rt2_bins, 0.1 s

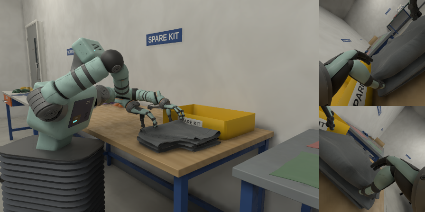R 482 39 74, 36 -5 -93, 80 -50 34, 68, tips 13 -1 104, 18 80 105, 4 80 105. L 592 194 75, 40 -29 -87, -70 51 -50, 68, tips 13 1 104, 18 -80 105, 3 -79 105. Base. Camera 742 -1009 349, -20 97 -16, 98 20 0

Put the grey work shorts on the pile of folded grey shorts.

0 126 130 129 129 131 130 40 128 128 128 128 128 128 128 128 128 126 130 129 128 128 128 40 128 128 128 128 128 128 128 128 128 128 128 128
